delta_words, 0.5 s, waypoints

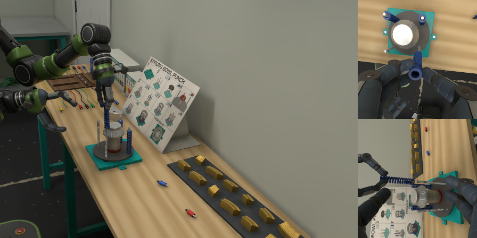R -335 586 1147, 93 35 -14, -38 88 -29, 80, tips 0 -49 145, 12 48 146, -12 48 146. L -204 540 1169, 3 100 8, 49 5 -87, 9, tips 0 13 144, 12 -13 146, -12 -12 145. Base. Camera 783, 4 44 90, 100 -9 0

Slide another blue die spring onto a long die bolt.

R right 0 open 1t500500500i500500500m500500500 L right 2 down 64 near 1 tipnear 1 ccw 14 tipleft 1 close 9t500486494i500513495m500510496 B500500500
